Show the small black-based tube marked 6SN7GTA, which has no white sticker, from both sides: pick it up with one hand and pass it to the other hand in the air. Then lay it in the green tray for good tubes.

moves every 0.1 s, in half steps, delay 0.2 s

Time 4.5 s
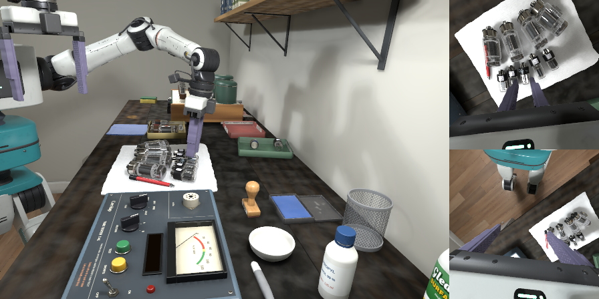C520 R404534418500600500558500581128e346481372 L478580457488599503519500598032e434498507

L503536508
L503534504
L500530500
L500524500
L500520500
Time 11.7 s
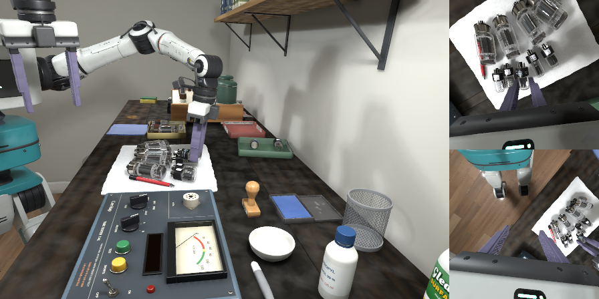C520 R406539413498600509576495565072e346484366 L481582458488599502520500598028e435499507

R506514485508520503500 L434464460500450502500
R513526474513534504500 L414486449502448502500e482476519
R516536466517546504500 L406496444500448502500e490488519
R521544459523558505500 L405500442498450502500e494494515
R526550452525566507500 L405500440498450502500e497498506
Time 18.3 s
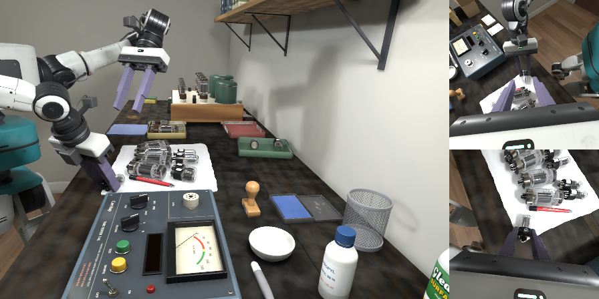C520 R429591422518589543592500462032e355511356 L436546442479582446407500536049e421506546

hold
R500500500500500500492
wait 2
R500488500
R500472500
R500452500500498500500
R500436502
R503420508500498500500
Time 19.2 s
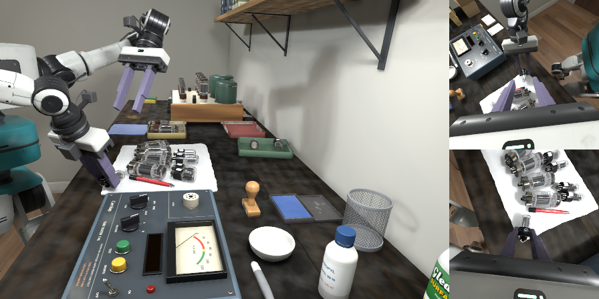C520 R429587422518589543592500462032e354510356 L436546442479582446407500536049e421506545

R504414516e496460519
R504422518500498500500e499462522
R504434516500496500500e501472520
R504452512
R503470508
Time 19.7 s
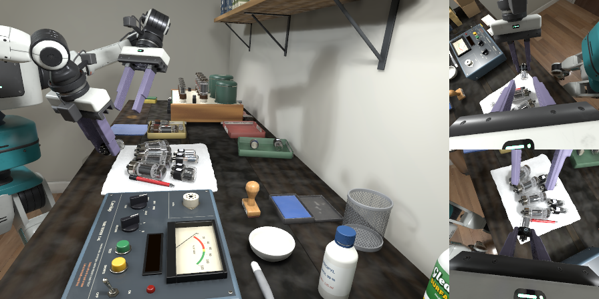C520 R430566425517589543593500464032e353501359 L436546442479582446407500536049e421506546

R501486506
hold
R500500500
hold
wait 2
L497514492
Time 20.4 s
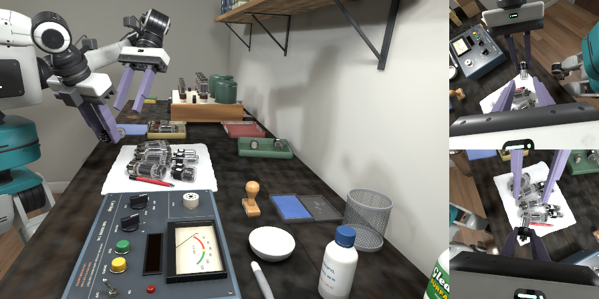C520 R430560426517589543593500464032e353498362 L436546442479582446407500536049e421506546

L492528483
L488542471
L486548468
L488542473
L493530481e509506491
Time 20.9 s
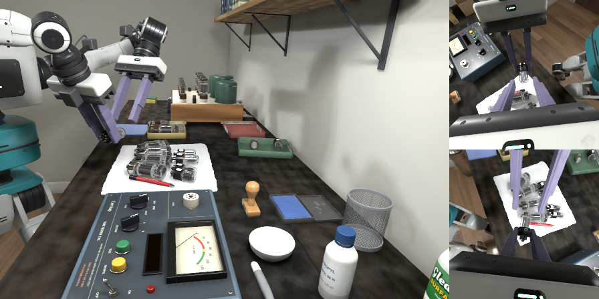C520 R430560426517589543593500464032e353498362 L434553437479582446407500536049e422505544

L496522484
L494518489
L497510494
hold
L500500500
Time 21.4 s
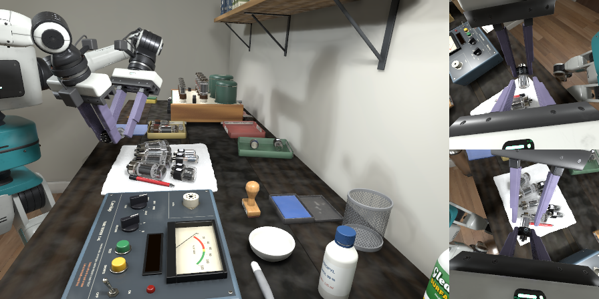C520 R430560426517589543593500464032e353498362 L433560433479582446407500536049e424506541

L500500500500498500492
hold
hold
L500498500500500500492
L500498500500500500492
L500500500500500500492
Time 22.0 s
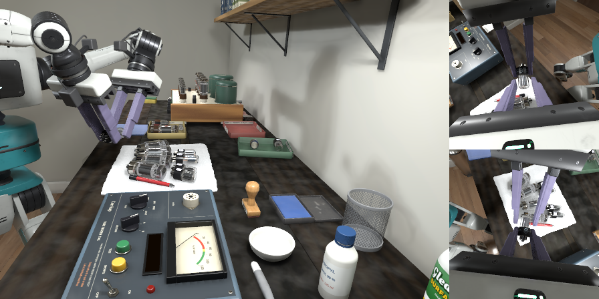C520 R430560426517589543593500464032e353498362 L433560433480582446406500535041e424506541

L500500500500500500492
L498500500500502502492
hold
L500500500500500500492
hold
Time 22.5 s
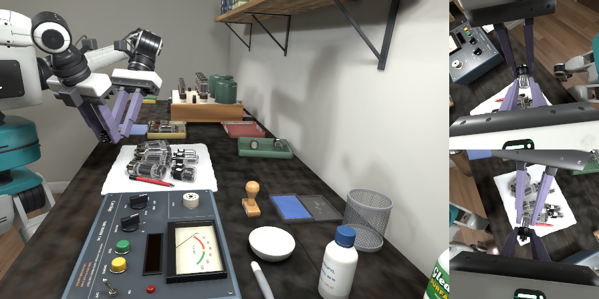C520 R430560426516589543594500465032e353498362 L433560433479582446407500536028e424506541

hold
R502500500500502500517
hold
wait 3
R500500500500500500500 L500500500
R498494498 L503500508
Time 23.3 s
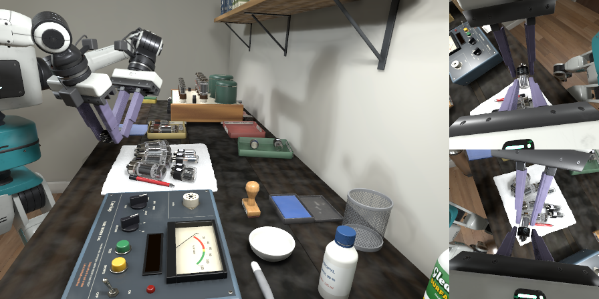C520 R431560426517589543593500464049e353498362 L433560433479582446407500536028e424505541

R495484493 L509500521
R494468483 L519500540500494500500
R488454471 L530500559500486500500
R484446456 L551502566500476500500
R478444442 L581504564500466500500
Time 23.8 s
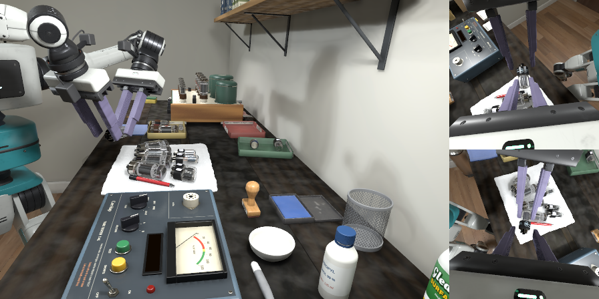C520 R430557424517589543593500464049e352497361 L435560437480582446406500534028e423509545

R475450437 L603504559502460500500
R476462441e469484476 L609504558502458500500
R482472454 L611506558502458500500
R488482467 L613506560502458500500
R493492481 L613506560502458500500
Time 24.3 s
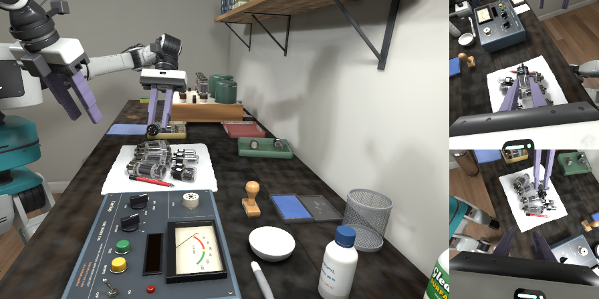C520 R424543410517588543593500464049e343492354 L456561454498581442400500504028e417521555

R497496490 L613504560500458498500
L613504562500456498500
L611504562502456498500e509492491
L611504562502458498500e514486484
L611504562502458498500
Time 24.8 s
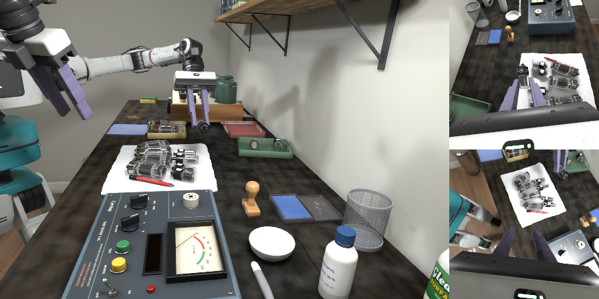C520 R422540405517589543593500464049e340492352 L486563471519581445406499465028e417521555

L611506562502456498500
L609514562502456498500
L607524562500456498500
L603536559500456498500
L592542552502460498500
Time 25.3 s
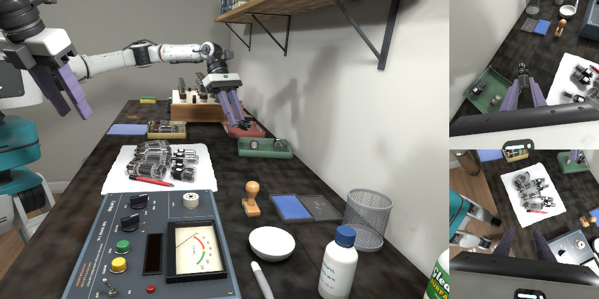C520 R422540405517589543593500464049e341492352 L516565488539582458427499432028e422515548

L576544542502466498500
L557536531500474498500
L537526521500480498500
L522516511502488498500
L510506503
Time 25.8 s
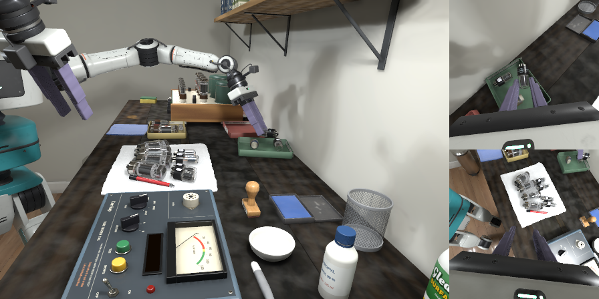C520 R422540405517589543593500464049e341492352 L537576502550582473454499411028e430513536

hold
hold
hold
L500514500
L500530500
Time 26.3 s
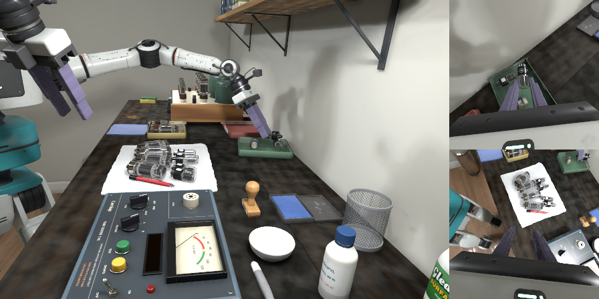C520 R422540405517589543593500464049e341492352 L540578503552582476458500409028e432514533

L500540500e500506498
L500542500e503504494
L500532500e503504494
L500524500e501504496
L498518498e501500496
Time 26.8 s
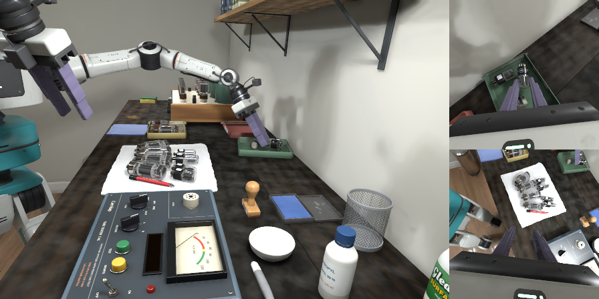C520 R422541405517589543593500464049e341492352 L540587503553582476458500409028e433516532

L500516500500500500513e501502496
L500508500e502502498
L500504500
hold
hold
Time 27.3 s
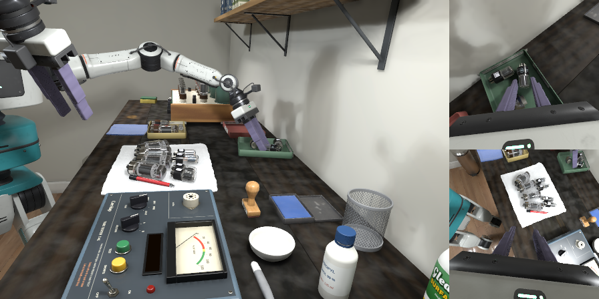C520 R422541405517589543593500464049e341492352 L540590503553582476458500409041e433516531

hold
hold
hold
hold
L496486503
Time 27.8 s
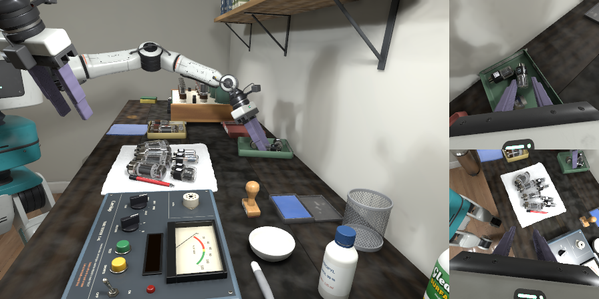C520 R422540405517589543593500464049e341492352 L540591503552582476458500409041e433516531

L492470503500500500504
L480452505
L465442507500500500527
L441438508e449480571
L422444508500500502524e439512589
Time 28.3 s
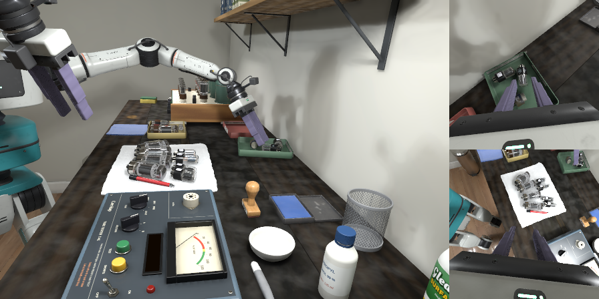C520 R422540405516589543593500464049e341492352 L537583504553582476458500409049e431513534

L424454508
L436466507500500500506
L452478504
L468486502
L484494502
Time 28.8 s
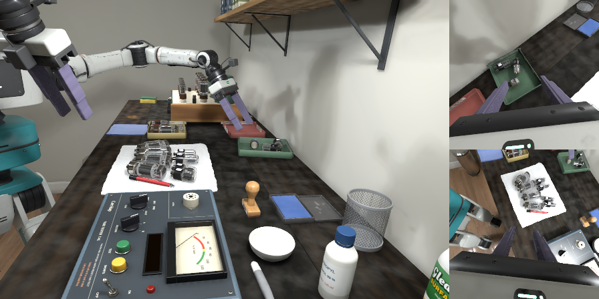C520 R422540405516589543593500464049e341492352 L519570505554581476458501409090e417516554

hold
hold
hold
hold
hold
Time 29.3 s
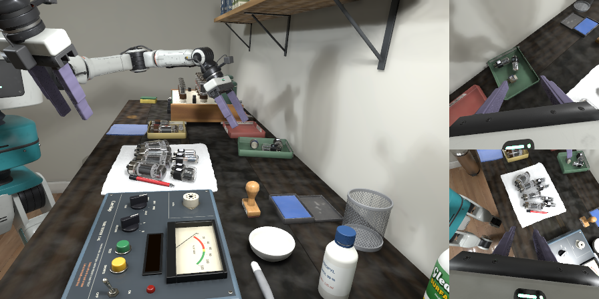C520 R422540405517589543593500464049e341492352 L516568506553581476458500409090e415521557

hold
hold
hold
hold
hold
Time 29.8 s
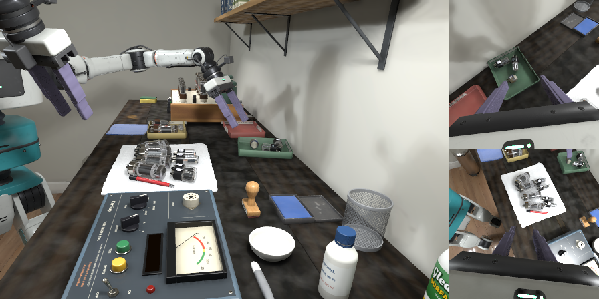C520 R422540405517589543593500464049e341492352 L516568506553581476458500409090e415521557

hold
hold
hold
hold
hold
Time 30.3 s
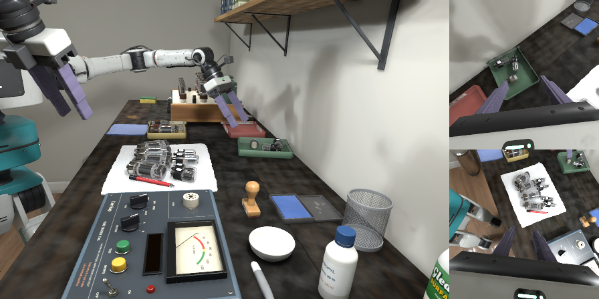C520 R422540405517589543593500464049e341492352 L516568506553581476458500409090e415521557

done
